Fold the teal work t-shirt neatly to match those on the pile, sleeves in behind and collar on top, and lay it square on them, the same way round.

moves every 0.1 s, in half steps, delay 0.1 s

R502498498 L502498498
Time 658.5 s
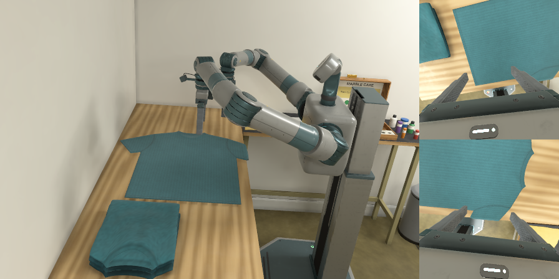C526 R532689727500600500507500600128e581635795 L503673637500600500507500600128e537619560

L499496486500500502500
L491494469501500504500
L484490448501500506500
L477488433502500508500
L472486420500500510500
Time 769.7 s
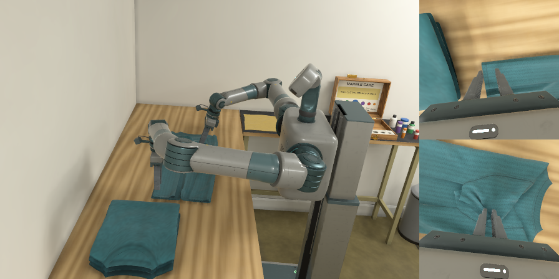C526 R506740727472596500501500600014e600666765 L461732608500600500501500600036e489650529

R548484495500500498500
R536476494501500494500
R527466492500500492500
R522460489500498490500
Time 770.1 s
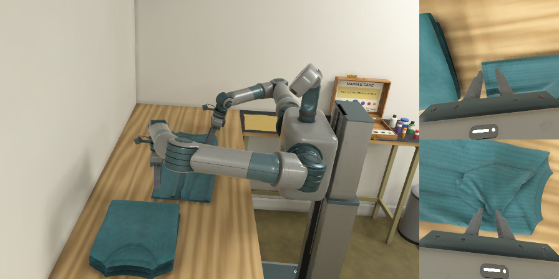C526 R514738727473596500501500600036e608666765 L461732608500600500501500600036e489650529

R522452481501498485500
R518446471500500484500
R513440456500500480500
R506438445499500478500
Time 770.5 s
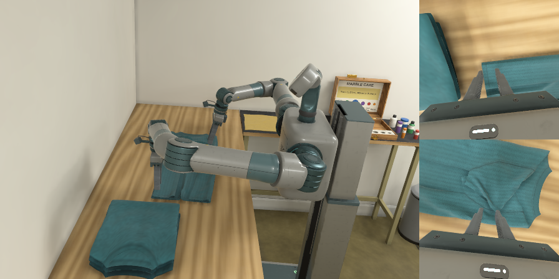C526 R517732725479598500500500600036e606665765 L461732608500600500501500600036e489650529

R502436434501500475500e400480494
R499440431501500475500e391474490
R495444433501500477500e395472487
R495454440500500482500e406476484
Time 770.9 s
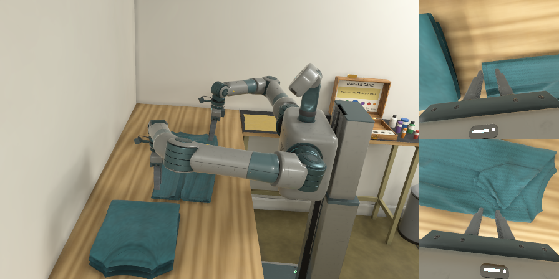C526 R517723716491600500501500600036e592663765 L461732608500600500501500600036e489649529

R497468458e435482486
R499480476500500492500 Le501496504
hold
hold
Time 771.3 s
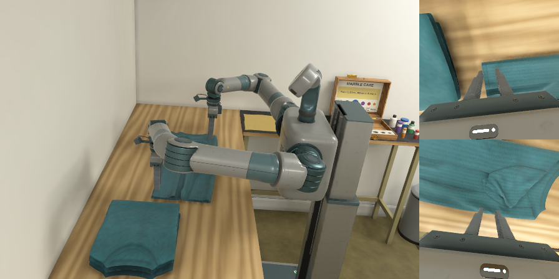C526 R516717708499600500501500600036e581660763 L461732608500600500501500600036e489650529

R502498498500500500500
hold
R501498496
R504496481
R504496462 L502500500
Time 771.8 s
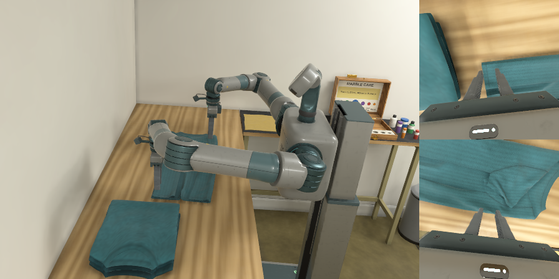C526 R516717708500600500501500600036e580659762 L461732608500600500501500600036e489649529

R505494441 L502502500
R505494429 L502504498
R504494419 L502504498
R505494413 L502504498
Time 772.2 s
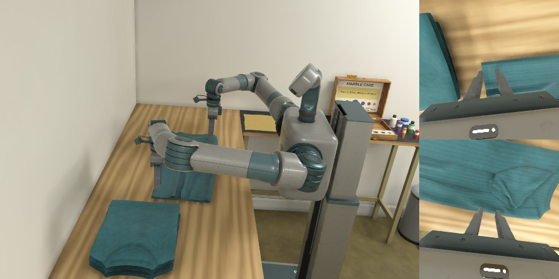C526 R517716701500600500501500600036e575658761 L461732609500600500501500600036e489649529

R507492404 L502504500
R506492398 L502506500
R506494390 L502506500
R505496384 L502506500
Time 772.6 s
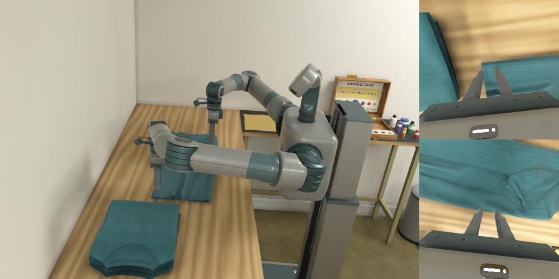C526 R517716687500600501501499600036e564656757 L461733609500600500501500600036e489650529

R503496376498500500500e388476439 L502506500
R502496372e383474428 L502508500
R501498369e378474413 L502508500
R498500365e375478401 L502508498
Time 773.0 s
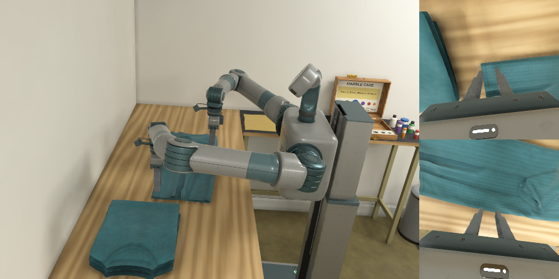C526 R517715669500600500501500600036e546652748 L461734609500600500501500600036e489650529

R498504361e374484387 L502506498
R495508360e381486381 L502506498
R494514362e390492375 L502506500
R493518366 L502506500
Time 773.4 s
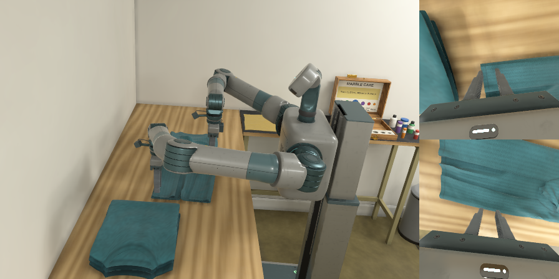C526 R517716648500600500501500600036e526648731 L461736609500600500501500600036e488651530

R492522375 L500506500
R492528383 L500506500
R491534395 L502508500
R492540408 L502508500
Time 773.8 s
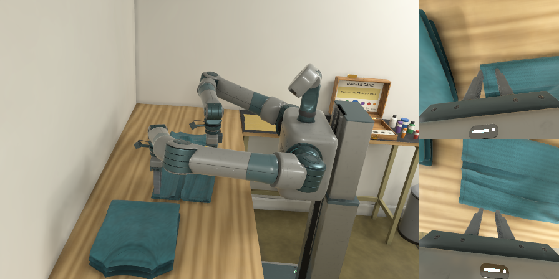C526 R515719628500600501501499600036e512648712 L461737609500600500501500600036e488652530

R495544421e460526421 L502506500
R496548435 L502506500
R497552449 L502504502
R499552459 L502504502
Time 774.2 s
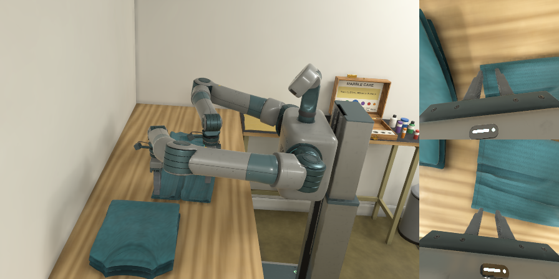C526 R513726615500600500501500600036e504652698 L461739609500600500501500600036e488653530

R499552467 L502504502
R498550474 L500504500
R500546480 L502504500
R500542484
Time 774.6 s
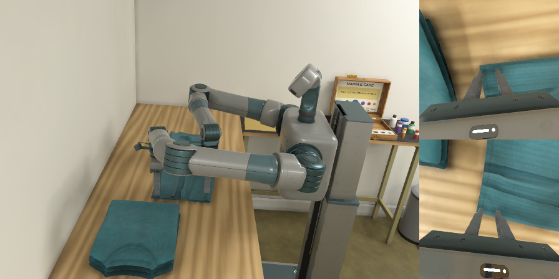C526 R513734609500600500501500600036e501658692 L461739609500600500501500600036e488653530

R502528489 L502502500
hold
hold
hold
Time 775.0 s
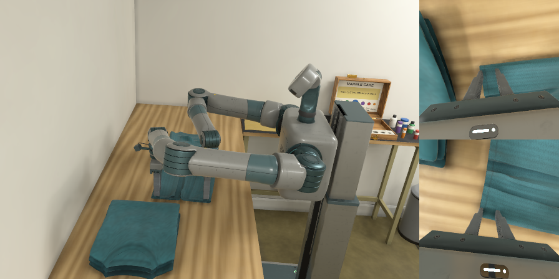C526 R513740607500600500501500600036e500662690 L461740609500600500501500600036e488654530

hold
R502502500 L500502502
R502508500 L498508502
R502514500 L499514504
R502518500 L498516502
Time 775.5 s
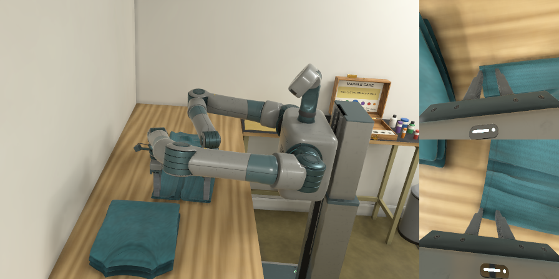C526 R513741607500600500501500600036e500662690 L460741609500600500501500600036e488654531

R502518500 L500514502
R502514500 L502512500
R502510500 L502506500
R502504500 L502504500
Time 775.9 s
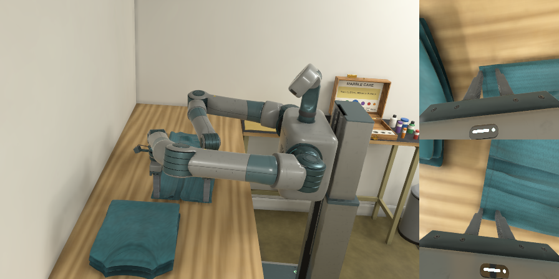C526 R513743607499600500501500600036e500664690 L460743610500600500501500600036e488656531

hold
hold
hold
hold
hold
L502504500500500500500
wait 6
R502504502500500500494 L502504502500500500493
R503504503 L501504504
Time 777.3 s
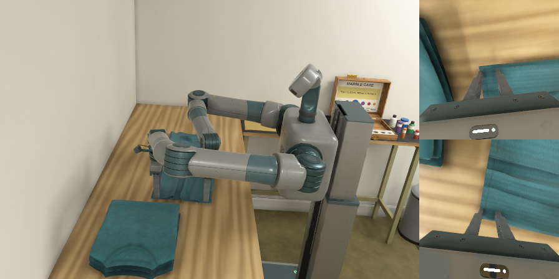C526 R513743607499600500501500600035e500665690 L460743610500600500501500600036e488656532

R501504506500500500493 L501504506500500500490
R502504508 L501504506
R502504510502500500494 L502504508500500500492
R502504510 L502504508
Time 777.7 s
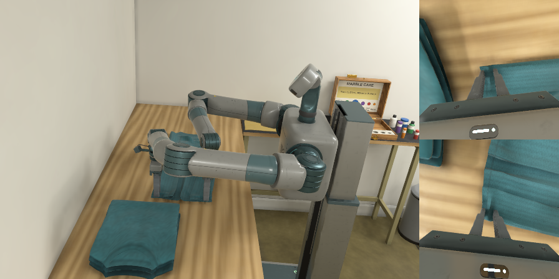C526 R513743608500600499501501600019e500665691 L460743610500600500501500600018e488656532

R502504510502500500493 L502504508500500500494
R502504510 L504504509
R500504510500500500494 L504504509500500500494
R500504510500500500494 L504504509500500500494
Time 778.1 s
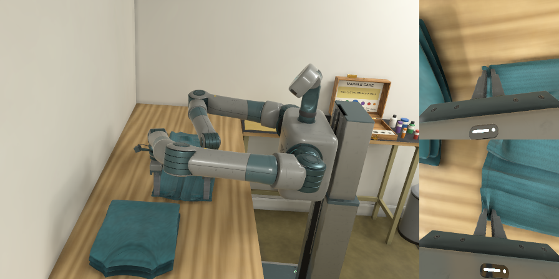C526 R513743609500600500501500600004e501665692 L460743612500600500501500600008e488656533

R500504510 L502504508
R502504510 L502506508
R502504510 L502506508
L503504505
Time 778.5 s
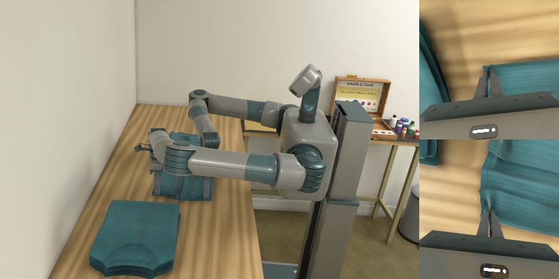C526 R513743610500600499501501600004e501665693 L460743613500600499501501600008e488656535

hold
hold
L502506502
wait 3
R500498500502500502500 L502498500502500500500
R500490498 L499490496502500498500
R499480494 L496480493
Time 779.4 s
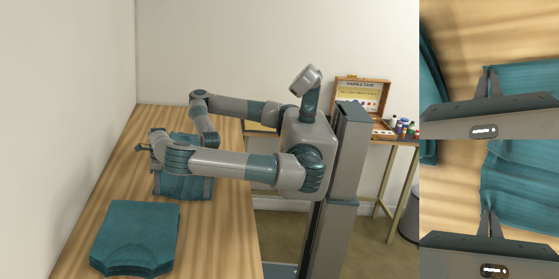C526 R513743610500600499501501600004e501665694 L460743613500600499501501600008e488656535

R500472492502500502500 L493472489
R500466490503500503500 L493464485
R501462487501500504500 L492460481
R499460486501500506500 L491460479
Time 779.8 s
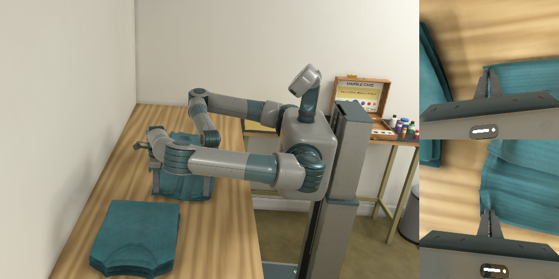C526 R512740610499600500501500600003e501662692 L459740612501600500501500600008e488654534

R496458482 L489458478
R494458481501500504500 L487458478
R493458477499500504500 L484456475
R490458476499500506500 L483458471
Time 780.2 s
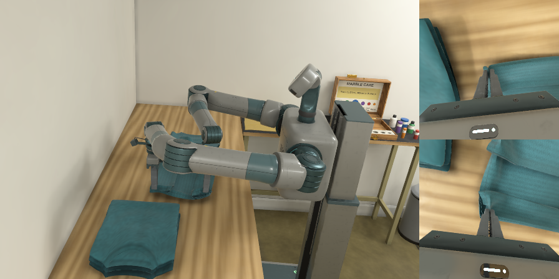C526 R512734607496600501501499600003e500657689 L457733609501600500501500600008e488651531

R488458472499500506495 L482460467
R485462471501500506500 L480462464
R482464467501500506500 L479464460
R481468463499500506500 L476466458
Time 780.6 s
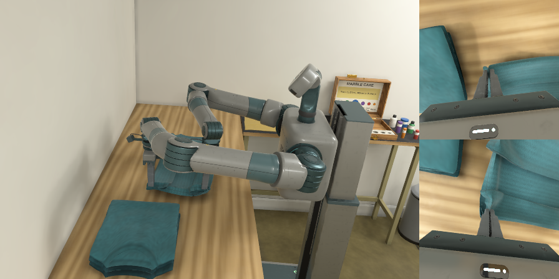C526 R510727603493600501501499600002e500653685 L454727604501600500501500600008e489648527

R481470461499500506500 L478470458
R483474461499500506500 L478474456
R483478459 L478478456
R483482459499500504500 L480482455
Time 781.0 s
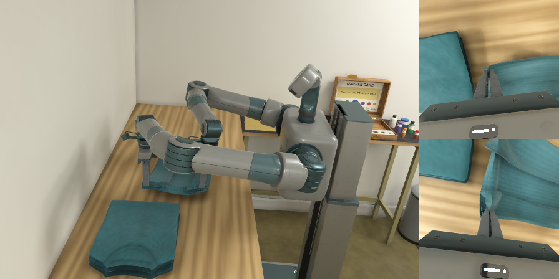C526 R506723598490600501501499600002e499649680 L450723598501600500501500600008e490646523

R483484459499500504500e496488462 L480484457
R483488461499500504500e496488464 L482486457
R485488462499500504500 L483488459
R488492464 L485490462
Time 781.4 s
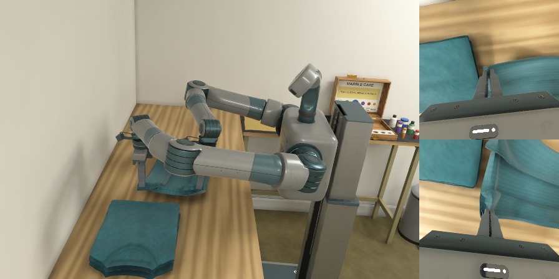C526 R503720591488599501501499600002e498647674 L447720591501600500501500600008e491645518

R489492468 L486492464
R489494470500500502500 L489492470
R492494475 L490494474
R496494482 L494494481
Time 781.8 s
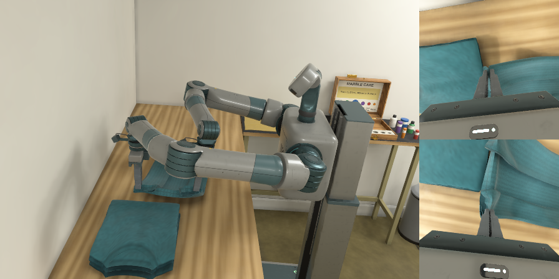C526 R501719586487599501501499600002e497646668 L444719585501600500501500600008e492645515

R498496492498500502500
hold
hold
hold
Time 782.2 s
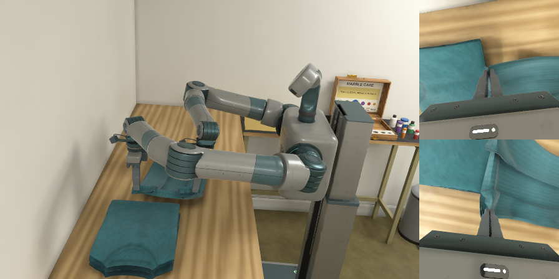C526 R500719583486599501501499600002e497646666 L443719582501600500501500600008e492645513

R502498500
hold
hold
L503498503
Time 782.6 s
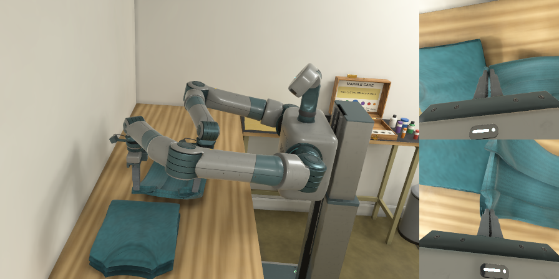C526 R500719583486599500501500600002e497646666 L443719582501600500501500600008e492645513

hold
hold
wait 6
R497498495 L497496495
R491496488 L491494486500502502500
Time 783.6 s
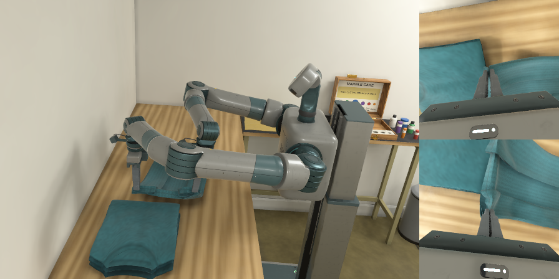C526 R500719583486599500501500600002e497646666 L443719583501600500501500600008e492645513

R483494479 L481492478
R477492472 L475490471e503500493
R475490469500500502500 L472490465e501500496
R472490467 L469490462e501500496
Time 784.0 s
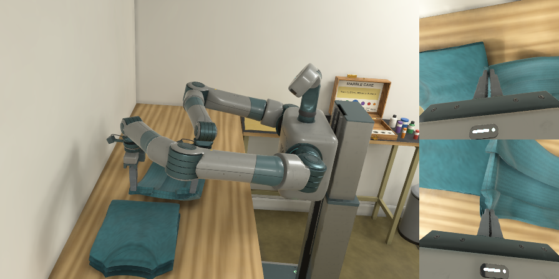C526 R497718580486599501501500600002e497646664 L440718579500600500502500600008e492645512

R472490467 L469488464e501504496
R472490467 L469488464e502500498
R477492470498500502500 L475490469e500502500
R480492476 L478492474
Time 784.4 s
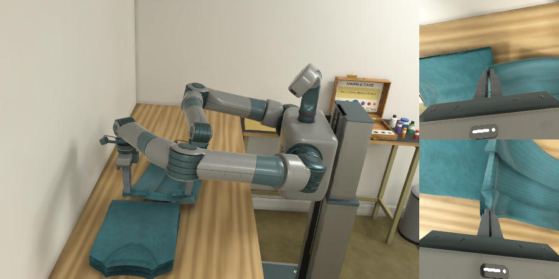C526 R493717575486599501501499600002e497645659 L435717573500600501502499600008e493645511

R488494484 L486494483
hold
hold
hold
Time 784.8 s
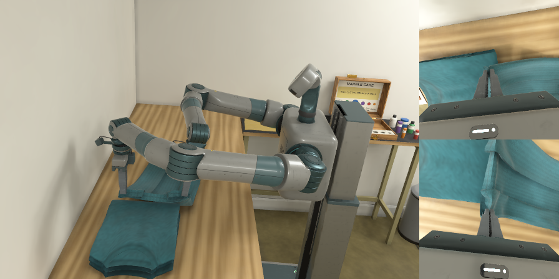C526 R490716572485599500501500600002e497645656 L432716571500600501502499600008e493645510

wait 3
R503498503
hold
hold
B501504500
B503514500
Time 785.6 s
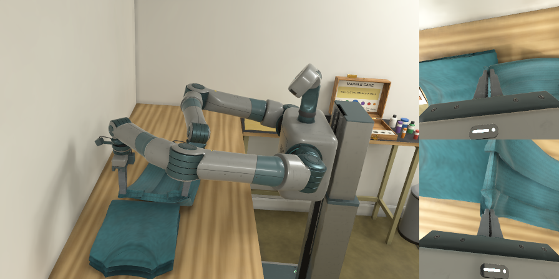C526 R491716572485599500501500600002e497645656 L432716570500600500502500600008e493645510

B507530500
L501500494 B510544500
B512554501
B513558501
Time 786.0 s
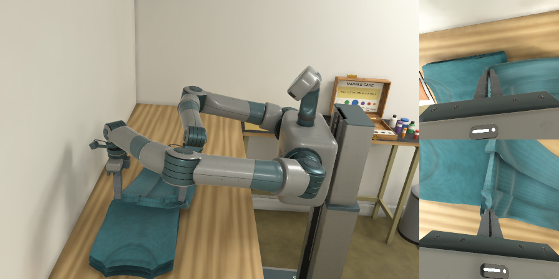C526 R487716560485599500501500600002e494645646 L429716558500600500502500600008e490645500

B513556501
B512549500
B509537501
B505522500
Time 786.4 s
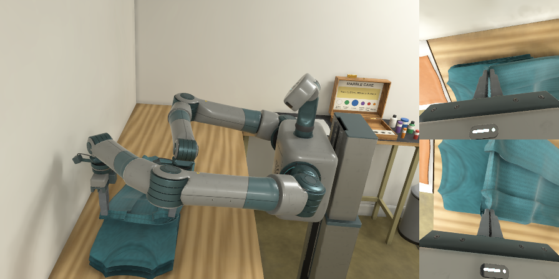C526 R480716537485599501501499600002e487645624 L422716535500600501501499600008e484645477

hold
hold
hold
hold
